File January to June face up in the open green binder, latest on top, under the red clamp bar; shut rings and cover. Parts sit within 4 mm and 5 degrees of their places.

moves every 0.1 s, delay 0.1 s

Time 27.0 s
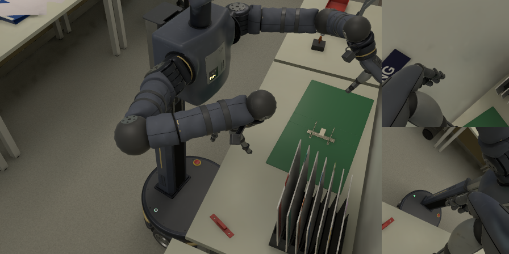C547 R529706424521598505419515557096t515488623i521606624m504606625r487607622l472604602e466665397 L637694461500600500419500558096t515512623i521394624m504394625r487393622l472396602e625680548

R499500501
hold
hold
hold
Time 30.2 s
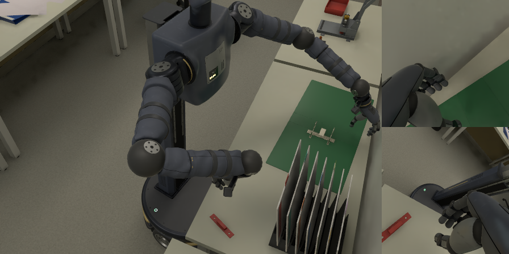C547 R529763424522598504419516557017t515531625i521563626m504563625r488563622l473565609e472682392 L689801526490598515413484547064t515492625i521413626m504414625r488413622l472411609e619721582

hold
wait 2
R500500499
hold
hold
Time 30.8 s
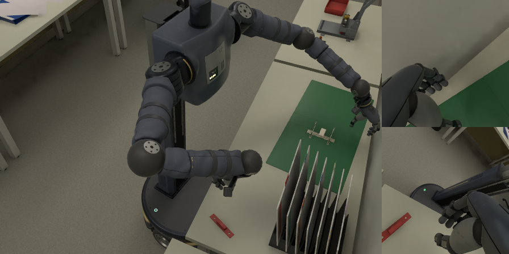C547 R529763424522598504419516557017t515531625i521563626m504563625r488563622l473565609e472682392 L689801526490598515413484547064t515492625i521413626m504414625r488413622l472411609e619721582

hold
L499505501
L498512501
L497518501
L495520501
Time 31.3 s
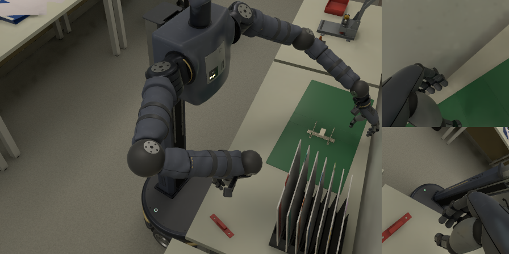C547 R529763424522598504419516557017t515531625i521563626m504563625r488563622l473565609e472682392 L689803526490598515413484547064t515492625i521413626m504414625r488413622l472411609e619722582

L491516504
L486510507500500500500
L478510511
L473510514501499502500i501506500
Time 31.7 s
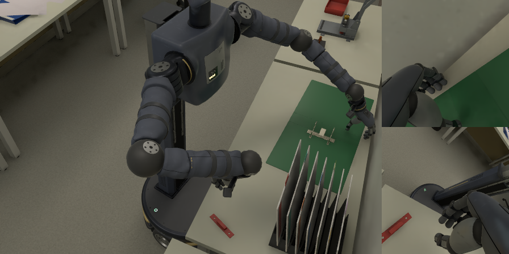C547 R529763424522598504419516557017t515531625i521563626m504563625r488563622l473565609e472682392 L686808527492599514413486547066t515492625i520408625m504414625r488413622l472411609e617724583

L471509516i501509501
L469509516502498503500i501510501
L468509516i501509501m500503500e494495521
L468509515503498504500i501510501m500503500
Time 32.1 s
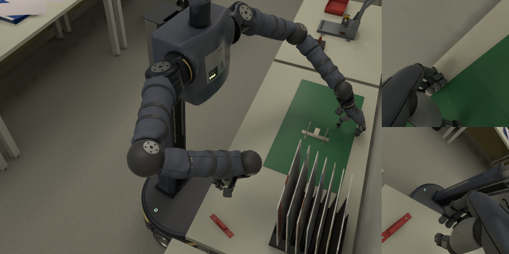C547 R529763424522598504419516557017t515531625i521563626m504563625r488563622l473565609e472682392 L676808532493599513412488545067t515492625i521409625m504412625r488413622l472411609e614723595

L468509515503498504500i501511500m500503500
L468509515502498504500
L467509516502498504500i501511500
L468509516502498503500
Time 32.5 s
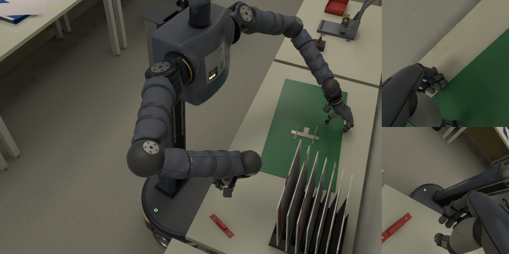C547 R529763424522598504419516557017t515531625i521563626m504563625r488563622l473565609e472682392 L665808537492599512410488543065t515492625i521412625m504414625r488413622l472411609e611720604

L468509515502498503500i500509501
L468508515503498504500
L468508515503498504500m501500500
L469509514502498504500m500499500
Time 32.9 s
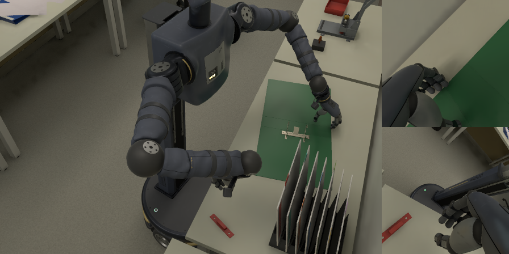C547 R529763424522598504419516557017t515531625i521563626m504563625r488563622l473565609e472682392 L653808542492599512409488540063t515492625i521415625m504415625r488413622l472411609e607718611

L473509512502498503500i501505500
L479509510
L487509507i501504500
hold
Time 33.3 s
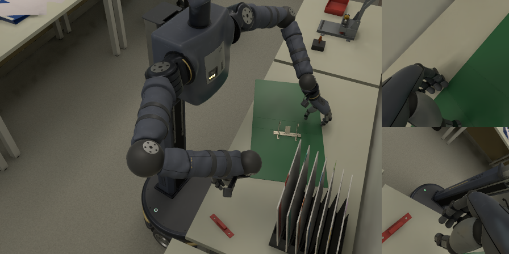C547 R529763424522598504419516557017t515531625i521563626m504563625r488563622l473565609e472682392 L644808546492599512408488538063t515492625i521416625m504414625r488413622l472411609e605716616

L496508504502500504500
Li501503501
Li501503501
L496508503i501502501
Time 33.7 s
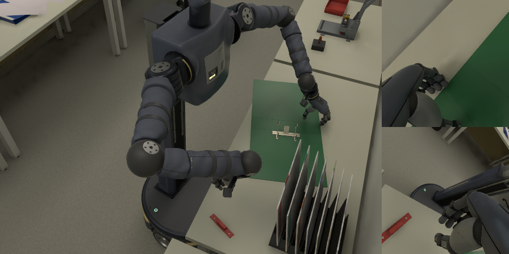C547 R529763424522598504419516557017t515531625i521563626m504563625r488563622l473565609e472682392 L643808546491599512408487538063t515492625i521416625m504414625r488413622l472411609e605715617

L498503502
L501496499i500502501
L506487490501501502500
L509479477501502501500i500501500e510498489
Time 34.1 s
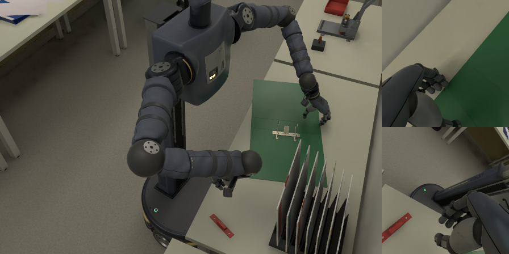C547 R529763424522598504419516557017t515531625i521563626m504563625r488563622l473565609e472682392 L643807546489598514409485537063t515492625i522416626m504414625r488413622l472411609e605715616

L508480461501504501500i500498499
L507485449500505501500i500497499
L502492443500506500500
L498496442500505500500
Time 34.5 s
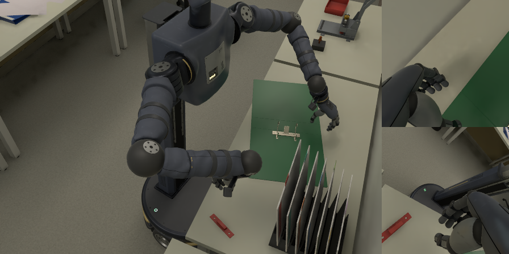C547 R529763424522598504419516557017t515531625i521563626m504563625r488563622l473565609e472682392 L646799528489598514411484543063t515492625i522415625m504414625r488413622l472411609e610718608

L493499442500505500500
L491499442500505500500e510516453
L490501442500504499500e508514451
L491502442500504499500e505513450
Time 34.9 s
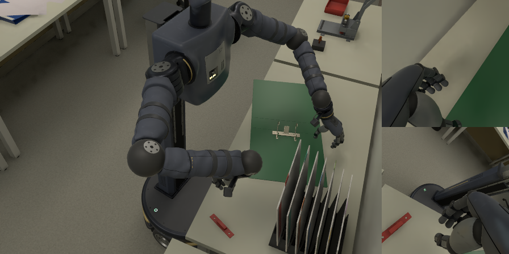C547 R529763424522598504419516557017t515531625i521563626m504563625r488563622l473565609e472682392 L643798503490598516415484549064t515492625i522414625m504414625r488413622l472411609e615726589

L490507444500504500500
L490511449
L491518464499501500500
L492522479
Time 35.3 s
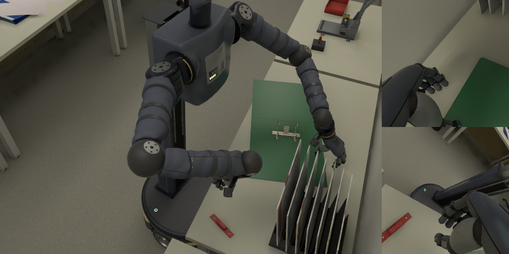C547 R529763424522598504419516557017t515531625i521563626m504563625r488563622l473565609e472682392 L639802481491598516417483553064t515492625i522414625m504414625r488413622l472411609e615732567

L492519493
L490512500
L484508504i500499500
L477508505
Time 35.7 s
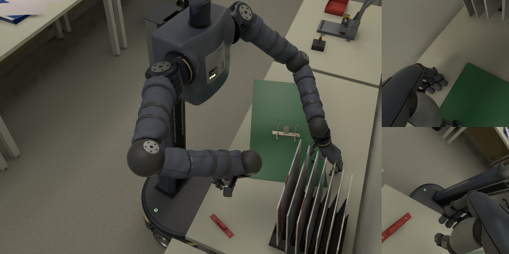C547 R529763424522598504419516557017t515531625i521563626m504563625r488563622l473565609e472682392 L636808477492599515417485553065t515492625i520412625m504414625r488413622l472411609e612736562

L472507506e498504505
L470507507i501505501
L470507507502501502500i502507502
L470507508i502508502
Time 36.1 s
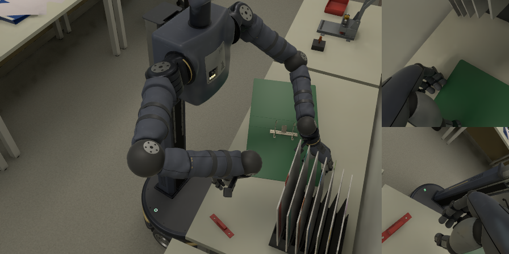C547 R529763424522598504419516557017t515531625i521563626m504563625r488563622l473565609e472682392 L627808478493599514416487553067t515492625i520409625m504412625r488413622l472411609e611738564

L469507508i502509501
L469507508
L469507508i501509500
L470507508i501508500
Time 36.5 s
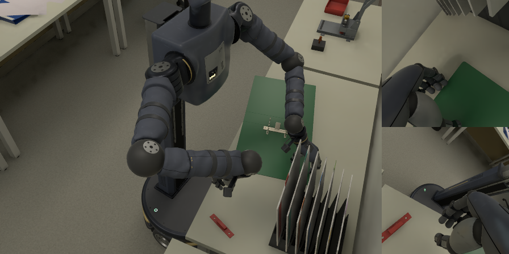C547 R529763424522598504419516557017t515531625i521563626m504563625r488563622l473565609e472682392 L614808480494599513417487554065t515492625i521412625m504414625r488413622l472411609e609741566

L470507507i501508500
L470507507e495506499
L475507507
L481507506
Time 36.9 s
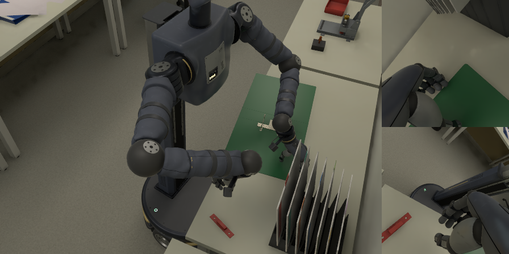C547 R529763424522598504419516557017t515531625i521563626m504563625r488563622l473565609e472682392 L603808482494599513417487554064t515492625i521415625m504414625r488413622l472411609e607743567

L488506505
Li501505501
hold
Li501504501
L498506503
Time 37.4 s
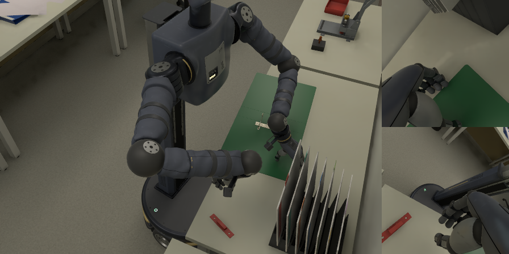C547 R529763424522598504419516557017t515531625i521563626m504563625r488563622l473565609e472682392 L600808483494599514417487554063t515492625i521415626m504414625r488413622l472411609e606744567

L499502503
L501496503t500498500i501502500m500504500r500504500l500505500
L507483501501500502500t500490500i500499500m500512500r500512500l500513500
L513468499498499502500m500512500r500512500l500512500
L516455496495498503500t500490500m500512500r500512500l500512500e515481507
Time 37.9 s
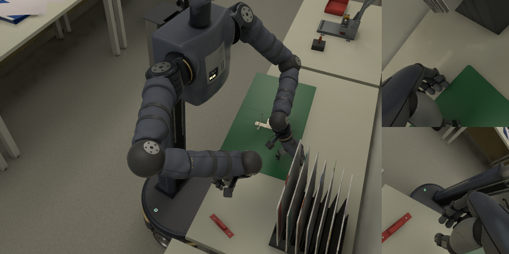C547 R529763424522598504419516557017t515531625i521563626m504563625r488563622l473565609e472682392 L601805483492599515417485554058t515490625i522416626m504418626r488417622l472417609e607743567

L519448492492498503500t500490500m500512500r500512500l500513500e516478507
L521444487490497503500t500490500i500499500m500512500r500512500l501512500e515479506
L520444484489497504500t500489500m500506500r500505500l501506500e513481502
L519444479490497503500t500490500m500505500r500505500l500503500e512482495
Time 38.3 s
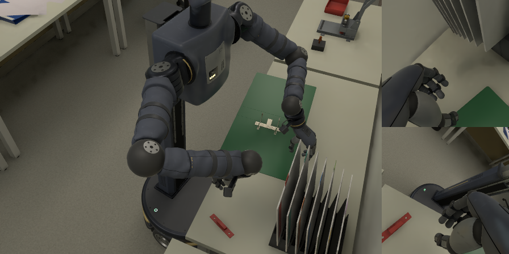C547 R529763424522598504419516557017t515531625i521563626m504563625r488563622l473565609e472682392 L608784479488599504416488552038t515477625i521414626m504434626r488433622l472434609e613735570

L518445475490498502500t500492498i499506500m500503499r500495500l500494500e510483487
L516447470491498501500t500498500i499501500m500503500r500503500l500501500e509483479
L515449467493499500500t500499500i500509500m500501500l500502500
L513451463494499499500i500510499
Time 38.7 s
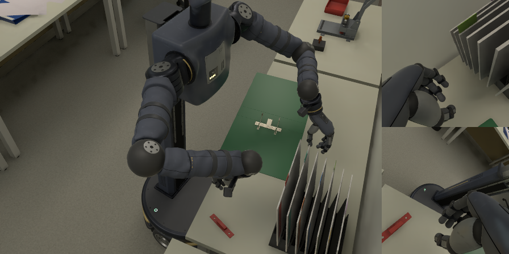C547 R529763424522598504419516557017t515531625i521563626m504563625r488563622l473565609e472682392 L616760468484598489414492551024t515467624i521417626m504439625r488434622l472433609e618727565

L511454459494499499500i500510500
L509460454495499499500i500513500
L508467450495499499500i500512500
L506480446495500500500t500496498i500506499m500501499
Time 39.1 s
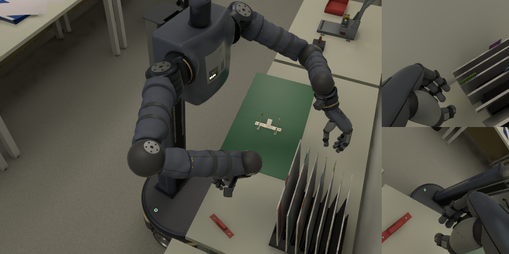C547 R529763424522598504419516557017t515531625i521563626m504563625r488563622l473565609e472682392 L621740450485597480414497550019t515467625i521428626m504439625r488439622l472437609e619720548

L504494444496500502500t501484494i500505497m500504498e488488456
L500513448496499503500t500501500i500504500m500499500e484496461
L497526456497499504500m500499501
L496527470498499503500t499509503m500498501
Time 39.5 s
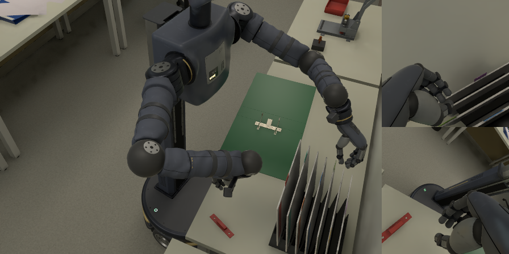C547 R529763424522598504419516557017t515531625i521563626m504563625r488563622l473565609e472682392 L622737427482595475413497550004t516458621i521437624m504442624r488439622l472437609e614715529

L497521483499499502500
L499512493
L500505499
L500501501499500500500
